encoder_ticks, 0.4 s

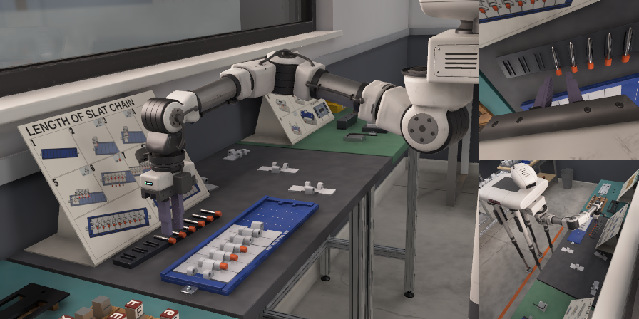R joints 13 105 -95 96 -77 83 86, 678 303 48, 1 0 -100, -7 -100 0, 25. Torso joints 617. Base. Camera 39 1139 477, 48 -83 -28, -87 -48 -5
2200,3238,963,3143,1176,2994,3022,25,617,0,0,2048

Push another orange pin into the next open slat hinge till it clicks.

2200,3229,951,3151,1163,2981,3029,24,617,0,0,2048
